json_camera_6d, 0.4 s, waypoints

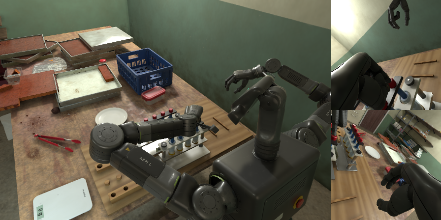R 354 -108 1127, -34 70 63, -92 -37 -9, 30, tips 15 24 124, 23 69 125, 7 69 125, -10 40 66, -21 39 60. L 151 48 999, 14 41 90, -29 89 -36, 0, tips 21 -44 80, 16 -52 126, 6 -44 75, -10 -41 66, -22 -39 59. Base. Camera 886, 1 -78 -62
{"right": {"position": [0.354, -0.108, 1.127], "rotation": [-0.176, 0.613, -0.770, -0.923, -0.374, -0.087], "gripper": 0.030, "thumb": [0.015, 0.024, 0.124], "index": [0.023, 0.069, 0.125], "middle": [0.007, 0.069, 0.125], "ring": [-0.010, 0.040, 0.066], "little": [-0.021, 0.039, 0.060]}, "left": {"position": [0.151, 0.048, 0.999], "rotation": [0.948, 0.211, -0.239, -0.289, 0.886, -0.364], "gripper": 0.000, "thumb": [0.021, -0.044, 0.080], "index": [0.016, -0.052, 0.126], "middle": [0.006, -0.044, 0.075], "ring": [-0.010, -0.041, 0.066], "little": [-0.022, -0.039, 0.059]}, "base": [0.000, 0.000, 0.000]}

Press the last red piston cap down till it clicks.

{"right": {"position": [0.354, -0.108, 1.128], "rotation": [-0.176, 0.612, -0.771, -0.923, -0.374, -0.086], "gripper": 0.030, "thumb": [0.015, 0.024, 0.124], "index": [0.023, 0.069, 0.125], "middle": [0.007, 0.069, 0.125], "ring": [-0.010, 0.040, 0.066], "little": [-0.022, 0.039, 0.059]}, "left": {"position": [0.151, 0.062, 1.009], "rotation": [0.948, 0.208, -0.241, -0.289, 0.879, -0.378], "gripper": 0.000, "thumb": [0.021, -0.044, 0.080], "index": [0.018, -0.046, 0.124], "middle": [0.006, -0.044, 0.075], "ring": [-0.010, -0.040, 0.066], "little": [-0.022, -0.039, 0.059]}, "base": [0.000, 0.000, 0.000]}
